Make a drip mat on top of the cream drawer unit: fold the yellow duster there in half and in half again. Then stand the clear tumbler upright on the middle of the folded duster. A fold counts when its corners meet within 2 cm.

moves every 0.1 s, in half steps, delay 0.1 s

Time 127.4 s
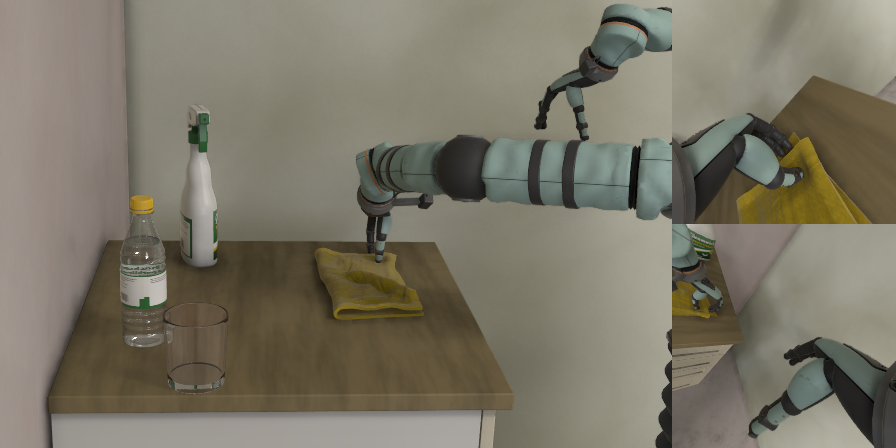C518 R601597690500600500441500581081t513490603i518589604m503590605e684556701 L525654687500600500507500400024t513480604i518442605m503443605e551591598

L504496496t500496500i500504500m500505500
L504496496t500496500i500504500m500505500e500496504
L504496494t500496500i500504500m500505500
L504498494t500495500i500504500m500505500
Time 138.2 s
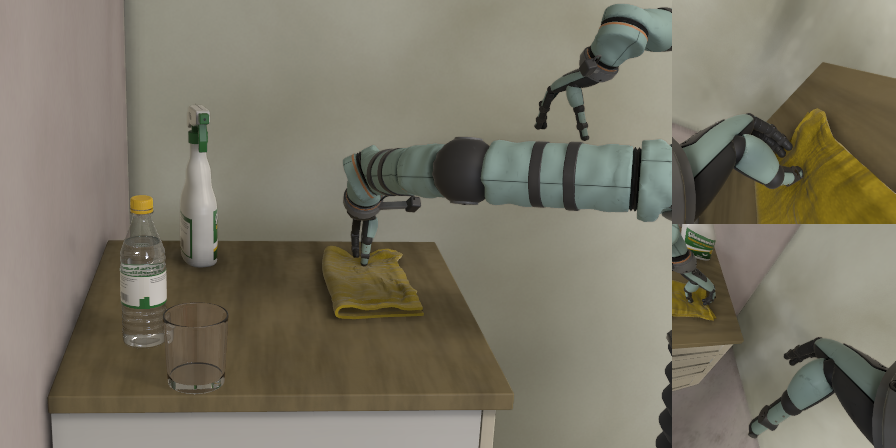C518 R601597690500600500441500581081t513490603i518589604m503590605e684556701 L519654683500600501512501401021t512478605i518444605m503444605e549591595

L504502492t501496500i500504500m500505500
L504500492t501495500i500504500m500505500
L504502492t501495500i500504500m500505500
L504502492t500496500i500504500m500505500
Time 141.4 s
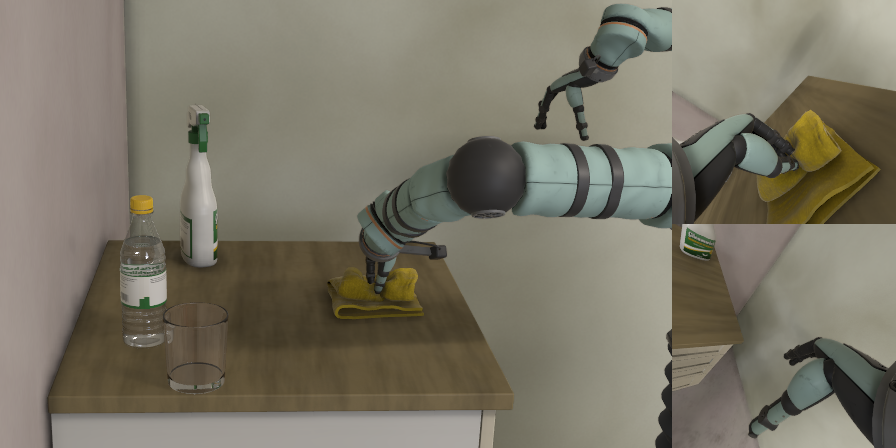C518 R601597690500600500441500581081t513490603i518589604m503590605e684556701 L523650639497596526512526404001t512468605i518455606m504454606e549580544

L502480508
L501466514
L499474518
L501490518
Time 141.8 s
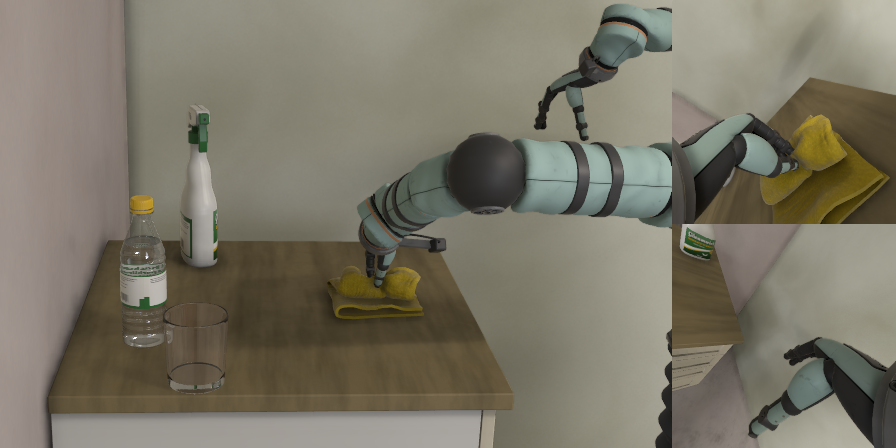C518 R601597690500600500441500581081t513490603i518589604m503590605e684556701 L523647640497597526512526404001t512468605i518455606m504454606e549578545

L501512512
L502526506
L504518502
L502504500
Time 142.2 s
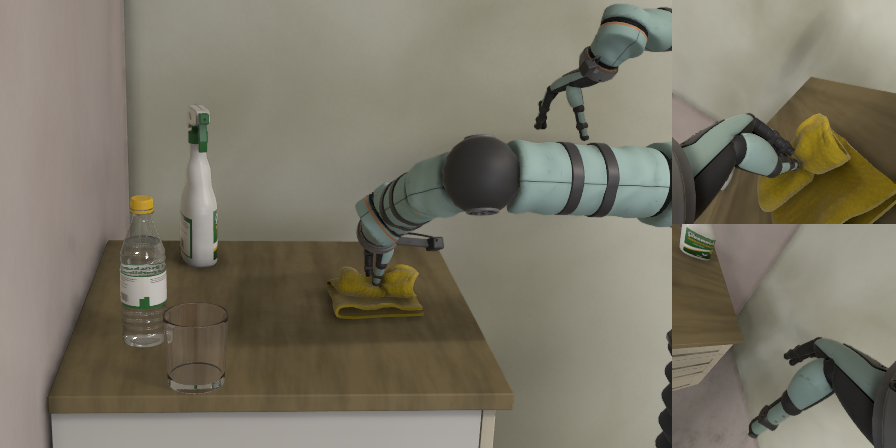C518 R601597690500600500441500581081t513490603i518589604m503590605e684556701 L523650643497597526512526404001t512468605i518455606m504454606e548581547

hold
hold
L502474504
Re498504500 L501448510e502472506
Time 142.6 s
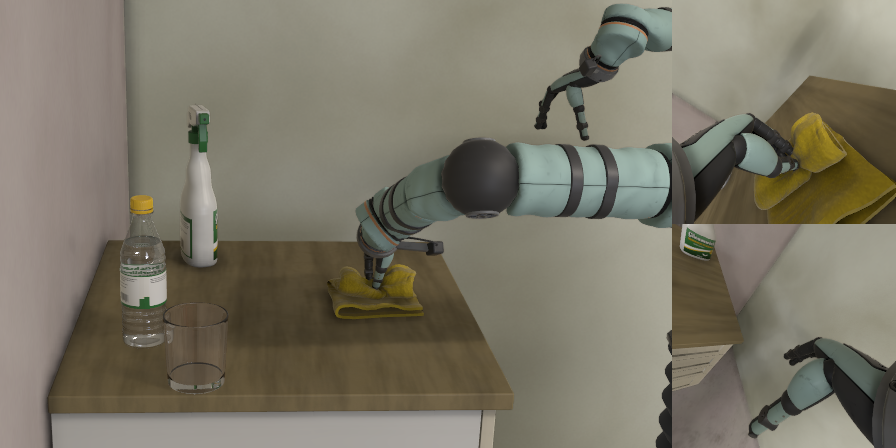C518 R601597690500600500441500581081t513490603i518589604m503590605e684556701 L523650643497597526512526404001t512468605i518455606m504454606e548581548

L501436520
L502432532
L498438542
L495452552
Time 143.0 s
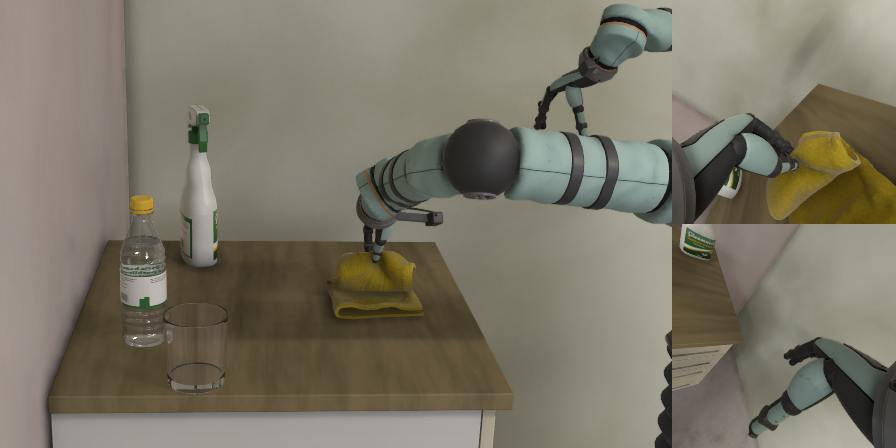C518 R601597690500600500441500581081t513490603i518589604m503590605e684556701 L522638647497597526512526404001t512468605i518455606m504454606e548575549

L493478562
L494500566
L495514560
L498516542
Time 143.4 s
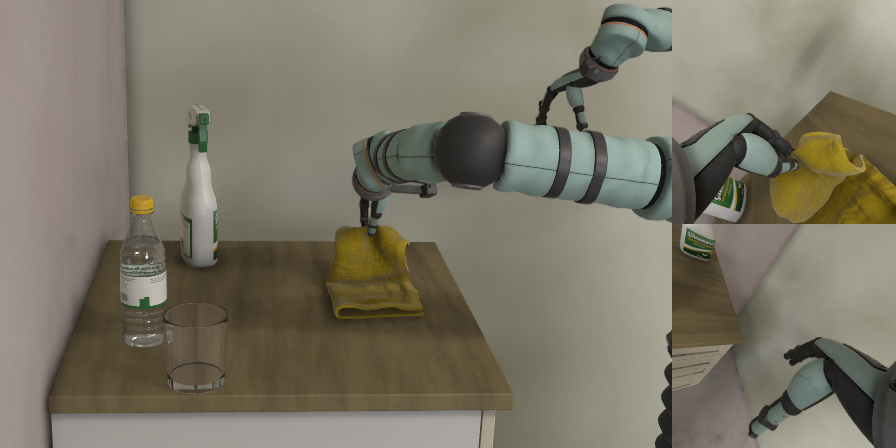C518 R601597690500600500441500581081t513490603i518589604m503590605e684556701 L520633660498597525512526404001t512468605i518455606m504454606e546576560

L504510500
L510500459
L513498437
L512504433
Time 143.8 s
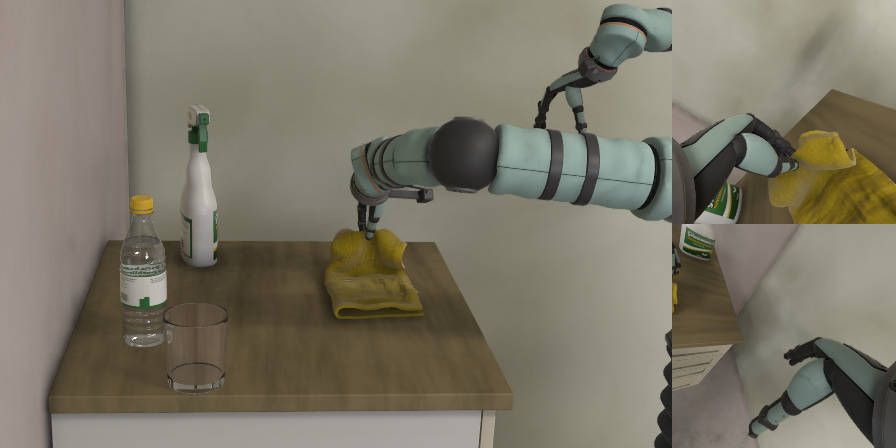C518 R601597690500600500441500581081t513490603i518589604m503590605e684556701 L520636662497597526512526404001t512468605i518455606m504454606e545578561

L513512435
L513522441
L511534447
L509542453
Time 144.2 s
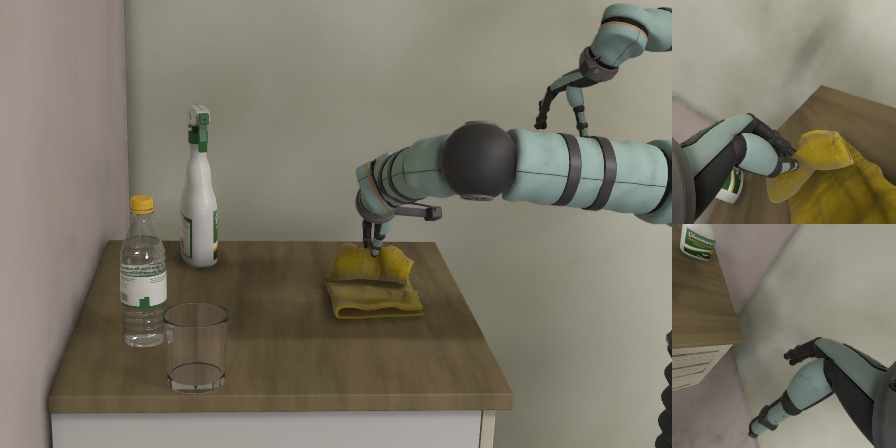C518 R601597690500600500441500581081t513490603i518589604m503590605e684556701 L522640646497596526512526404001t512468605i518455606m504454606e548577547

L508542468
L505538482
L504522492
hold
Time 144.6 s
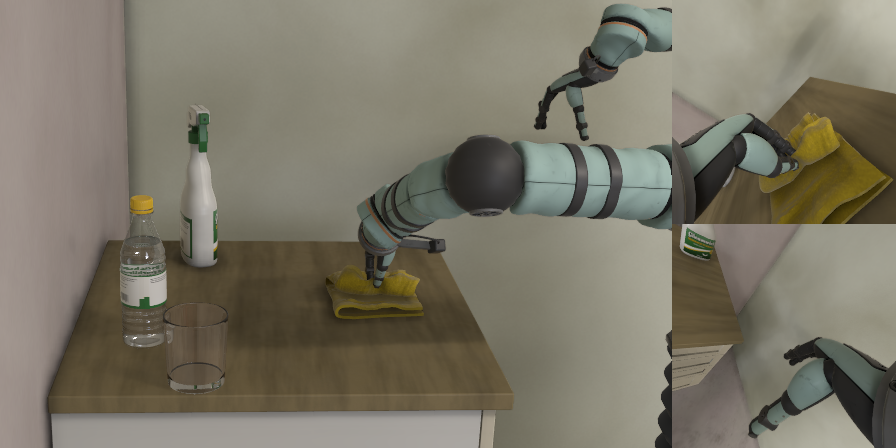C518 R601597690500600500441500581081t513490603i518589604m503590605e684556701 L523650640497597526512526404001t512468605i518455606m504454606e548581545

hold
hold
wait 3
L504498502
hold
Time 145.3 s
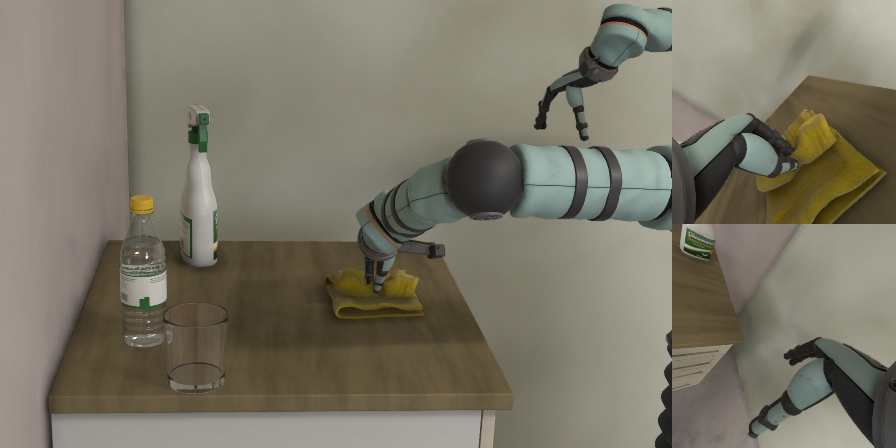C518 R601597690500600500441500581081t513490603i518589604m503590605e684556701 L523650640497597526512526404001t512468605i518455606m504454606e548581545

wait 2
Lt504472486i498518491m500509495
Lt501498499i500494501m500488501
Lt500531501i500471502m500468501
Lt501542499i500459499m501463501
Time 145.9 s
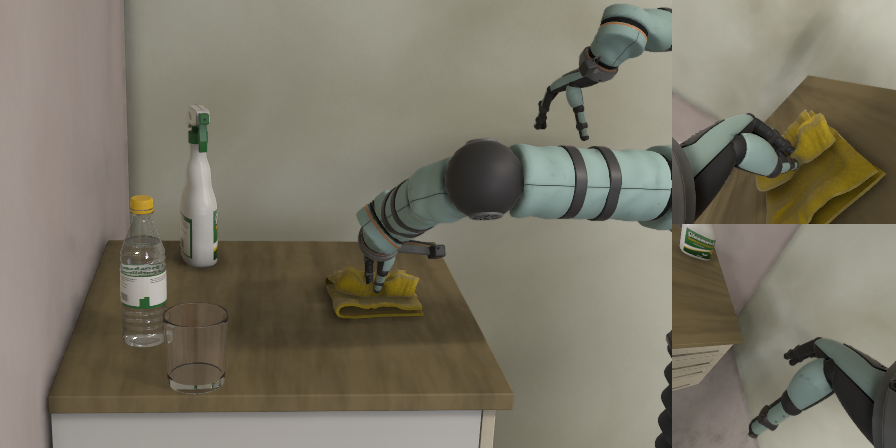C518 R601597690500600500441500581081t513490603i518589604m503590605e684556701 L523650640497597526512526404006t512468605i518451607m503448607e548581545

Lt501540497i499460494m501469498
Lt501521496i499475493m501481496
Lt500507498i499492498m500492498
Li500501500
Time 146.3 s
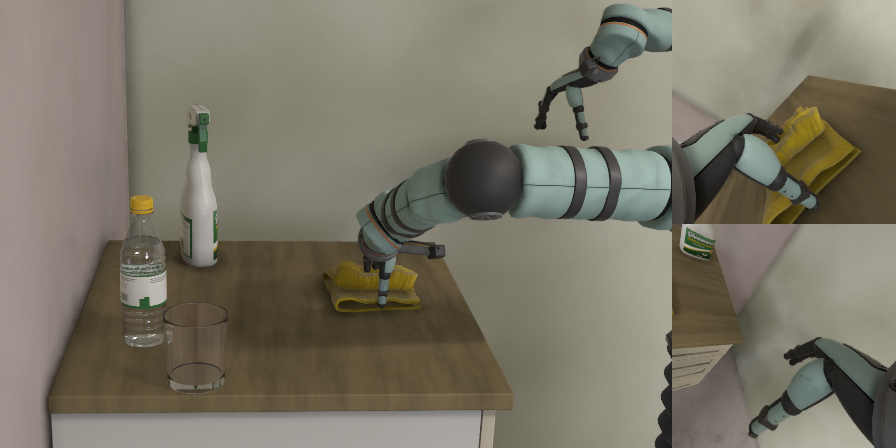C518 R601597690500600500441500581081t513490603i518589604m503590605e684556701 L523650640497597526512526404081t513510603i518407603m504410605e548581545

L504496496498500500500i500504502
Re498502500 L504494492496500500500e498488506
L505494486490500501500
L507494476484500499500
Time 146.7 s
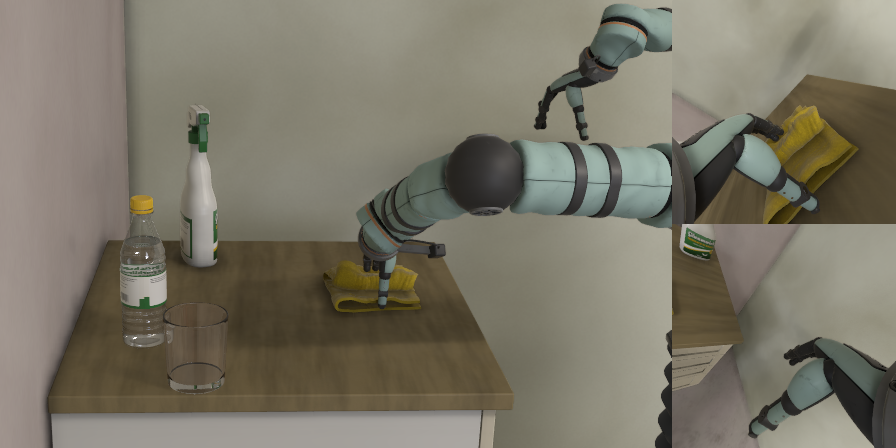C518 R601597690500600500441500581081t513490603i518589604m503590605e684556701 L523650639497597524512524404081t513510603i517411604m504410605e549579545

L508492468478500497500
L508488464476500495500
L508480466478500497500
L507466474482500497500
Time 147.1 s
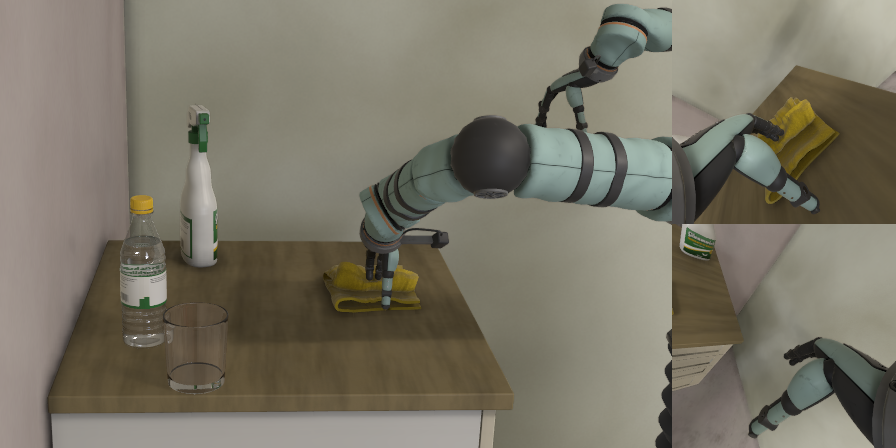C518 R601597690500600500441500581081t513490603i518589604m503590605e684556701 L524648630499600506512506401081t513510603i517411604m504410605e550573543

L505450480488500499500
L501436486494498500500
L495426484498496500500
L489418477500492500500
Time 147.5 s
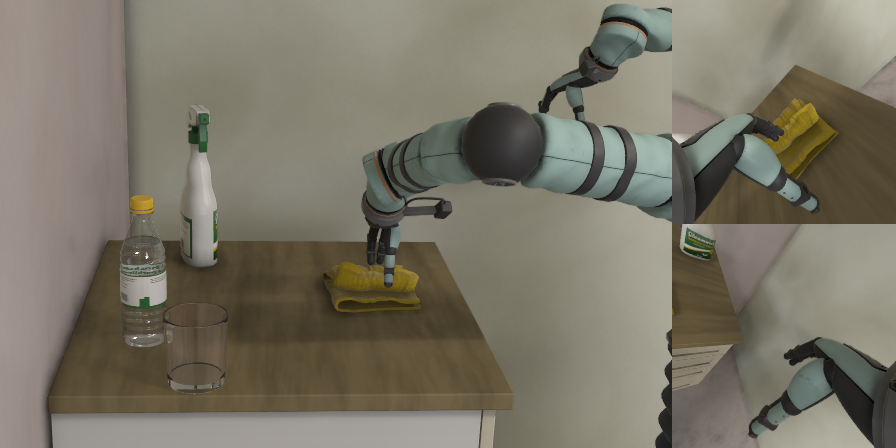C518 R601597690500600500441500581081t513490603i518589604m503590605e684556701 L524637626500600500514500401081t513510603i517411604m504410605e552569540

L478430463500484500500
L467456450500476500500
L461478442500470500500
L457490438500466500500
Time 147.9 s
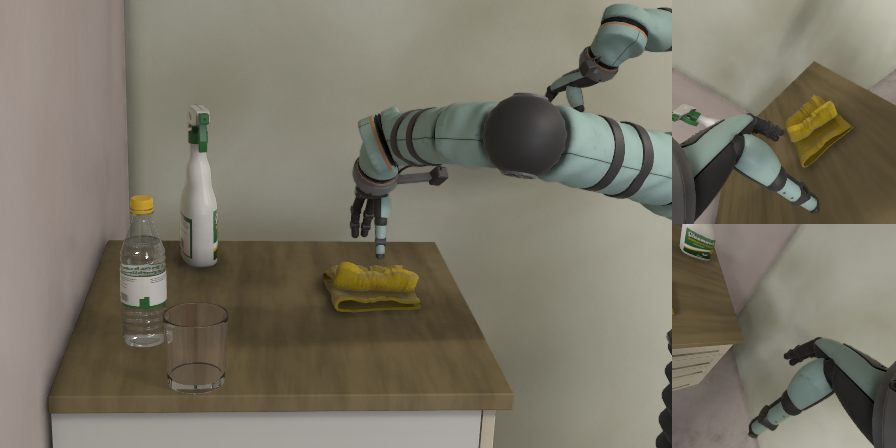C518 R601597690500600500441500581081t513490603i518589604m503590605e684556701 L517625617500600500528500404081t513510603i517411604m504410605e557565533

L457498440500466500500
L461502446500468500500
L467510454498474500500
L476522459498484500500
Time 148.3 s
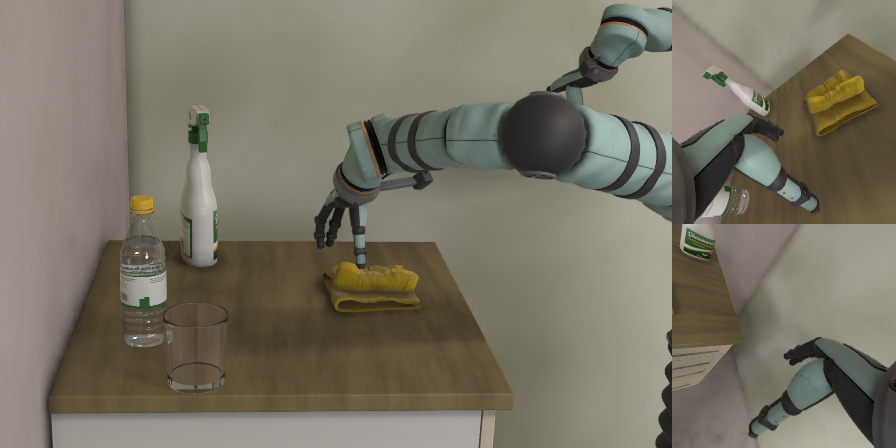C518 R601597690500600500441500581081t513490603i518589604m503590605e684556701 L508626605500600501551500414081t513510603i517411604m504410605e561563528

L485524473
L495510488
hold
L504496500
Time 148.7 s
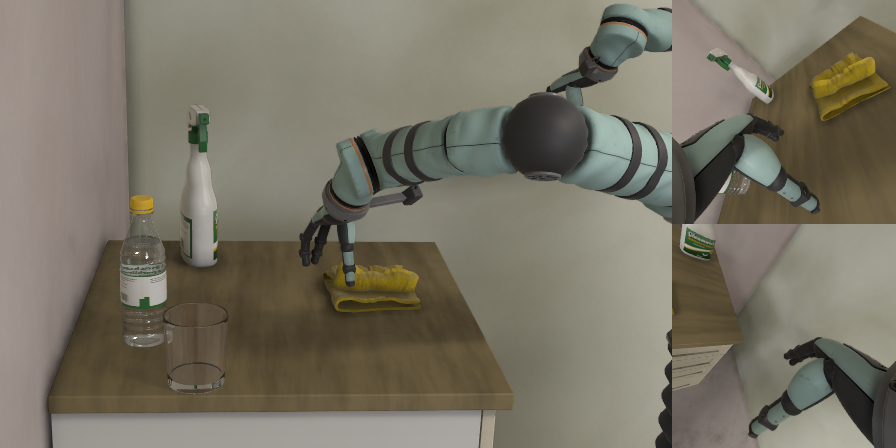C518 R601597690500600500441500581081t513490603i518589604m503590605e684556701 L504630600500600500554500416081t513510603i517411604m504410605e561563527

hold
L509498514500492500500t500495501i500508501m500506500
L516502539500478500500t500489501i500514501m500512500
L521504557500470500500t500486501i500513501m500511500
L523506563500466500500t500489500i500504500m500511500
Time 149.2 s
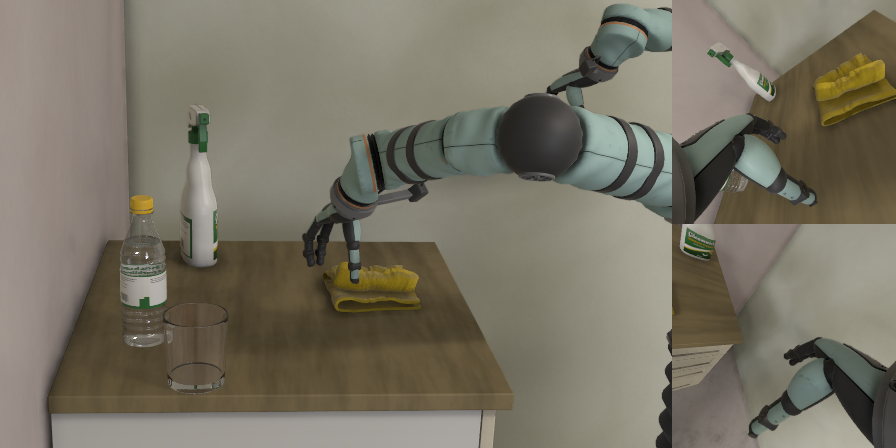C518 R601597690500600500441500581081t513490603i518589604m503590605e684556701 L506631606501600500563499422070t513503605i517422606m504418605e560564529

L524504565500464502500t500496500i500504500m500505500
L521504563500464502500t500497500m500505500
L521504563502464502500t500492500i500504500m500502500
L523504563502464500500t500499500i500501500e470512566
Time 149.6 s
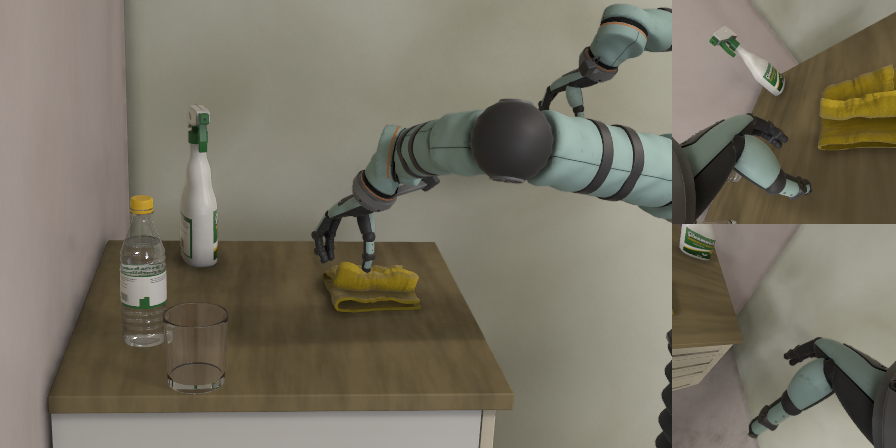C518 R601597690500600500441500581081t513490603i518589604m503590605e684556701 L511633620500600499581499442055t513495605i517427606m504426606e554567537

L524504565500464500500
L526506569500464500500
L526508571500464500500
L526506571500466502500
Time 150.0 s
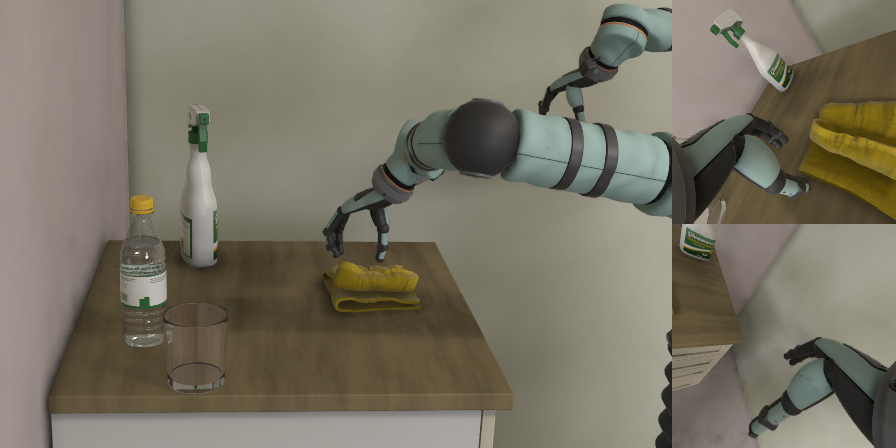C518 R601597690500600500441500581081t513490603i518589604m503590605e684556701 L516635637501600499595499469054t513494605i517428606m504427606e547571557

L525508563502466502500
L521508553502464500500
L519516551500470500500
L521530555500482500500
